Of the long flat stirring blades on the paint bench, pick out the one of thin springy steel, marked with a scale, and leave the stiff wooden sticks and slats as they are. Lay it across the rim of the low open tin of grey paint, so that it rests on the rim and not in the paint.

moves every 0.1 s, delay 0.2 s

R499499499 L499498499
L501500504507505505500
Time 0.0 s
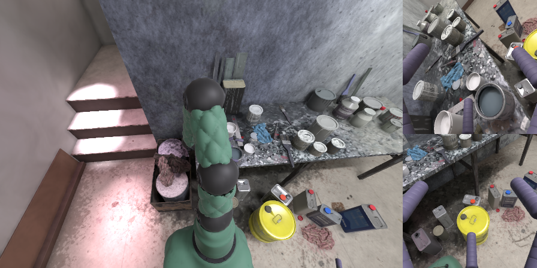C552 R607661238549533581584459466102e542566160 L540667352595531502493527404102e496565325

L503503511517512514469
L505505520527519521500
L506505525532523524500
L507505530534526524500
R499498499 L508505533534527523500
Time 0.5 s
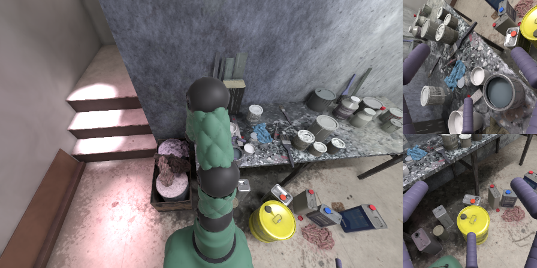C552 R607661238549533581584459466102e542566160 L541669357587549496471546416088e500562320

L509505537534527522500
L510505540534528521500
L511504544534529519500
L512505546534531518500
L513505549533532517500
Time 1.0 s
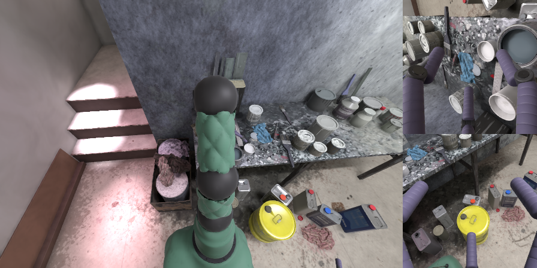C552 R607661238549533581584459466102e542566160 L545672372565576496428560464071e503560318

L514506552532533517500
L516506554531534516500
L516508555530535515500
L517509556529537515500
L517511556528538515500
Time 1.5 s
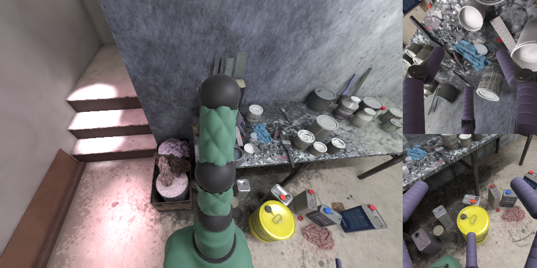C552 R607661237549533581584459466102e542566160 L551675394546589506414543528071e506564326

L517514556526539515500
L516517555525539516500
L515520553523539516500
L514523551522540517500
L513528547520541518500
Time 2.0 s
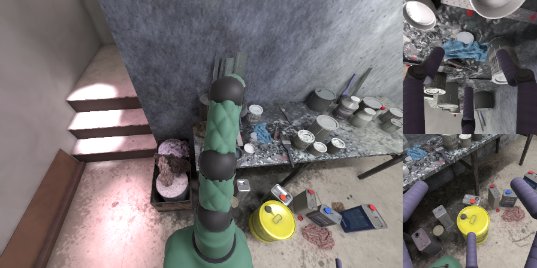C552 R607661237549533581584459466102e542566159 L559682419531593519444502583071e514574339

L512533543519541519500
L511538538518541519500
L508543534516541520500
L506549527515541521500
L504555521513541522500
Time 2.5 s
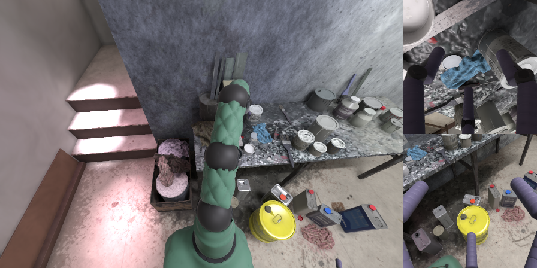C552 R607661237549533581584459466102e542566159 L564695436521594527497473596071e522590352

L502549512506533519500
L499535504495521514500
L496521498486509510500
L496514495482502508500
L497517494481500508500
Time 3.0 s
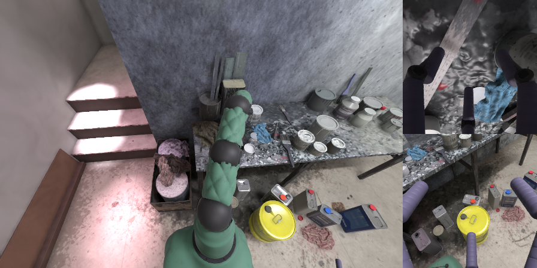C552 R607661237549533581584459466102e542566159 L565713441509597524543475587071e529607359

L498522495482500507500
L498527495486500505500
L498531496
L498525497496500501500
L499515498
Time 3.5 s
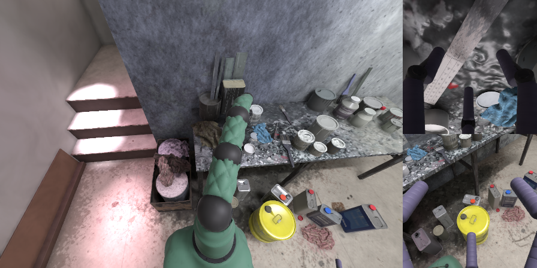C552 R607661237549533581584459466102e542566159 L564723440500600501544499590071e533627364

hold
hold
L499498499
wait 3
L499496498
L498495498
hold
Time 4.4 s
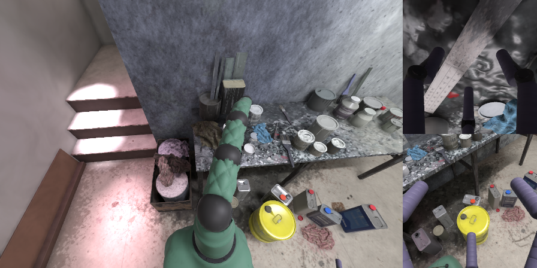C552 R607661237549533581584459466102e542566159 L564727439500600500544500590071e534631365

hold
hold
hold
L498505497
L498511496
L497515496500499500500
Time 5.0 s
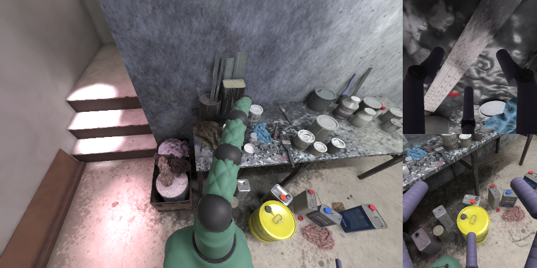C552 R607661237549533581584459466102e542566159 L564726439500600500544500590071e534630365

L498512498
L499506499
hold
hold
L499502499500500500490
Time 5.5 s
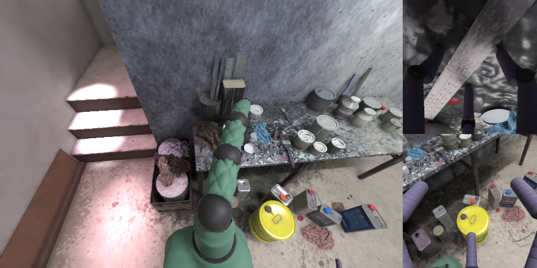C552 R607661237549533581584459466102e542566160 L564731439500600500544500590071e534633366

L499502499500500500490
L499502499500500500490
hold
hold
L499502499500500500460
L499503498500500500460
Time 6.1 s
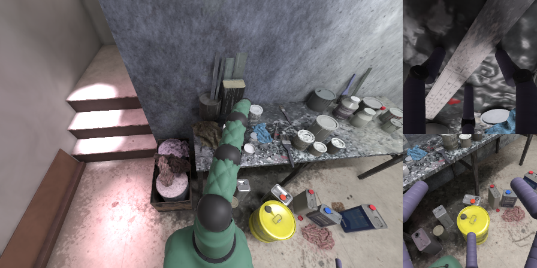C552 R607661238549533581584459466102e542566160 L564730439500600500544500590064e534633366

L499503498500500500490
L499503498500500500490
L499504498500500500460
L499504497500500500490
L499504497500500500490
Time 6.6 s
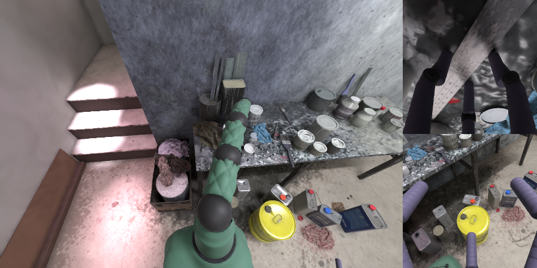C552 R607661238549533581584459466102e542566160 L564730439500600500544500590053e534633366

L499504497500500500460
L499504497500500500460
L499504497500500500490
L499505498500500500490
L499505498500500500490
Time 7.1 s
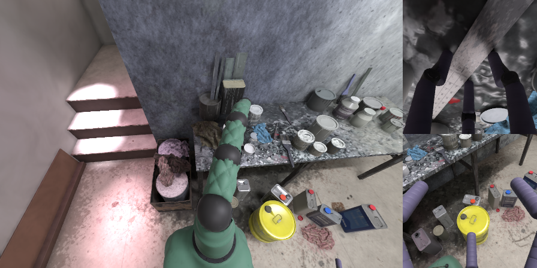C552 R607661237549533581584459466102e542566160 L564730439500600500544500590050e534633366

hold
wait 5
L499497497
L499488497
L499473497
L499457499
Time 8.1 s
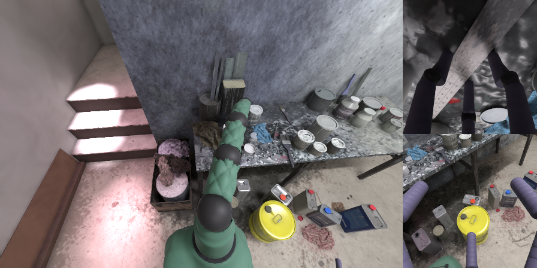C552 R607661237549533581584459466102e542566159 L564730439500600500544500590050e534632365

L499446499
L499444498
L500446499
L500452499
L499467499
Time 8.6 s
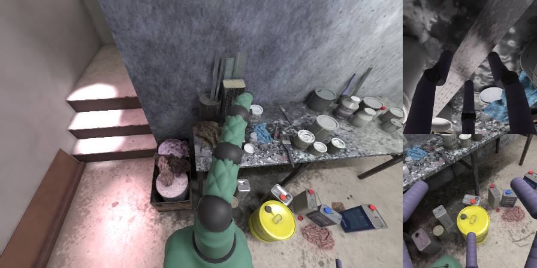C552 R607661237549533581584459466102e542566159 L564713439500600500544500590050e532618363

hold
hold
hold
hold
hold
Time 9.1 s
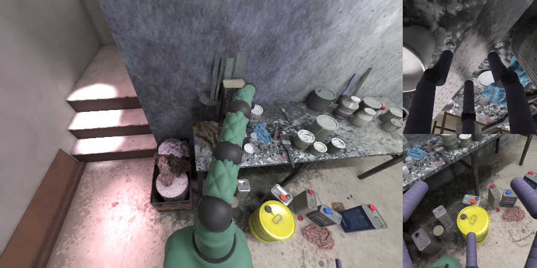C552 R607661237549533581584459466102e542566159 L564703439500600500544500590050e532614362

L500493484500503500500
L499489469500507500500
L497485451500510500500
L493484440500512500500
L490487433500512500500
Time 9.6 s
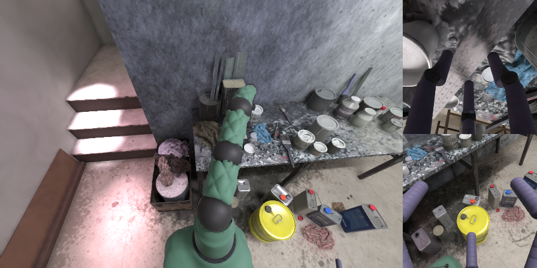C552 R607661237549533581584459466102e542566159 L564701431500600500549500587050e530604358

L487491431500513500500
L485494431499513500500
L482497431499513500500
L481500432499513500500
L479504433499514500500
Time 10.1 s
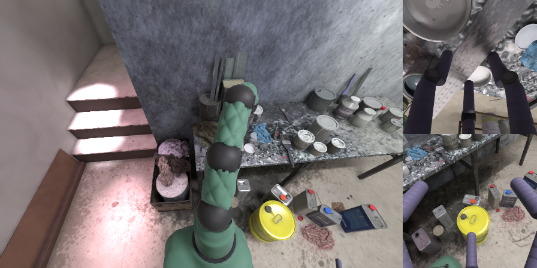C552 R607661237549533581584459466102e542566159 L559698404500600501564499577050e523582345

L478509436499517500500
L478514441499518500500
L481519453499514500500
L485522466499509500500
L490522479
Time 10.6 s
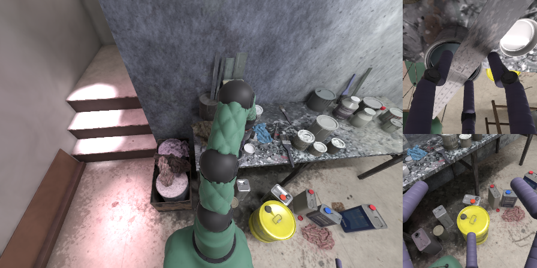C552 R607661238549533581584459466102e542566160 L551703379500600501580499561050e518573335

L494519489
L498513495
L499508498
L499504499
L499501499
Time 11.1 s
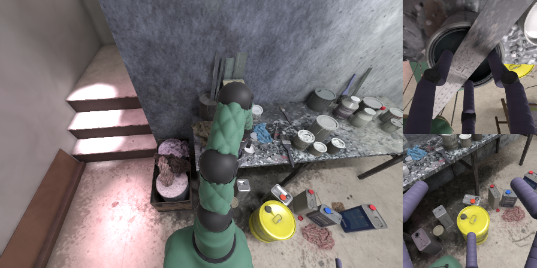C552 R607661237549533581584459466102e542566160 L548711374500600500582500558050e519576337

hold
hold
L499499499500500500510
L499499499500500500507
hold
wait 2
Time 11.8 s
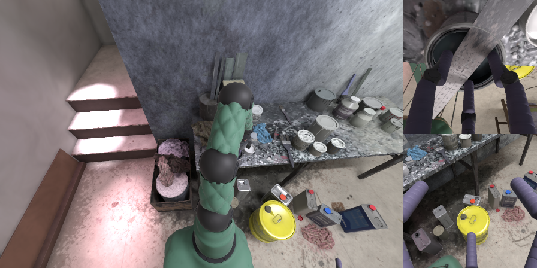C552 R607661238549533581584459466102e542566160 L548711374500600500582500558051e519577337

hold
L500493499501500499500
L500483499
L499470498505500498540
L498458496510500496540
L497451493514500494540e477463458
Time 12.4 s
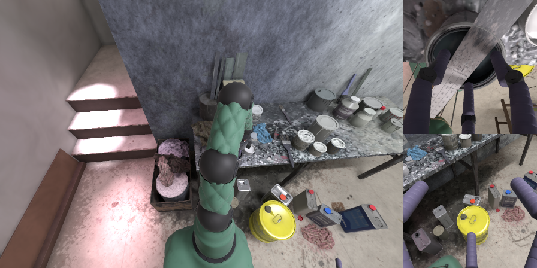C552 R607661237549533581584459466102e542566159 L548709374501600501582499558057e517574334

L495447490517500492540e472462450
L494449488518500491540
L493453485518500492540
L494464486514500493500
L496478490
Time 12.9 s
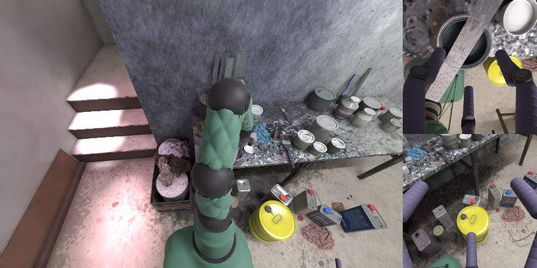C552 R607661238549533581584459466102e542566160 L547690371510597522581479555086e506560314

hold
hold
hold
hold
hold
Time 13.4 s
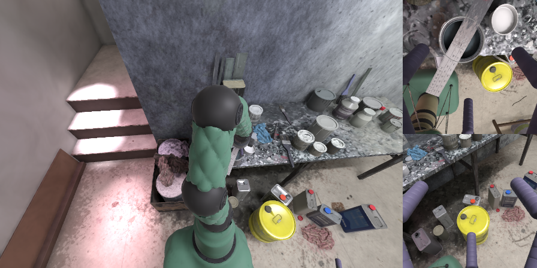C552 R607661238549533581584459466102e542566160 L546683368514594531579470553102e502558307

L499498499
hold
hold
hold
hold
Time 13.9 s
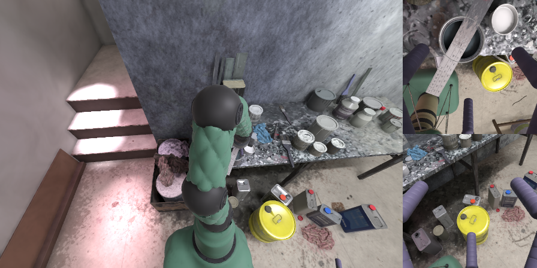C552 R607661238549533581584459466102e542566160 L546683368514594531579471553102e502558307

hold
hold
hold
hold
hold
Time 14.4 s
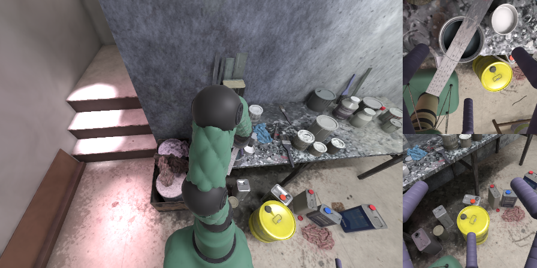C552 R607661238549533581584459466102e542566160 L546683368514594531579471553102e502558307

done
